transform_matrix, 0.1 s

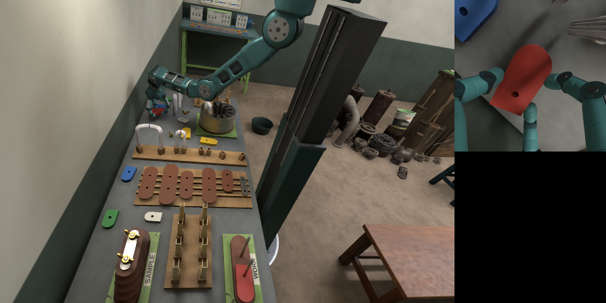R 515 -309 48, -5 -2 -100, -43 90 0, 51, tips 0 -44 152, 24 14 152, -25 14 152. Base. Camera 312 735 699, -15 -76 -64, -99 6 16
matrix: -0.900 -0.433 -0.046 0.515 -0.433 0.901 -0.023 -0.309 0.052 0.000 -0.999 0.048; gripper: 0.051; thumb: 0.000 -0.044 0.152; index: 0.024 0.014 0.152; middle: -0.025 0.014 0.152
base: 0.000 0.000 0.000

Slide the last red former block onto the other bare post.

matrix: -0.882 -0.470 -0.043 0.514 -0.469 0.883 -0.021 -0.286 0.048 0.002 -0.999 0.100; gripper: 0.036; thumb: 0.000 -0.037 0.151; index: 0.022 0.013 0.151; middle: -0.023 0.013 0.152
